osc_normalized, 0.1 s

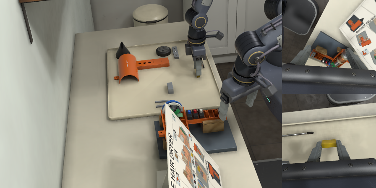R 372 -232 792, -1 0 -100, 1 100 0, 37. L 344 277 977, 10 -18 -98, 88 47 0, 90. Base. Camera 617 1322 1810, -1 -81 -58, -99 7 -9

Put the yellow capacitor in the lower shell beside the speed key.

[0.003, 0.010, 0.028, 0.000, 0.000, 0.000, 0.42, 0.000, 0.000, 0.000, 0.000, 0.000, 0.000, -0.63, 0.000, 0.000, 0.000]
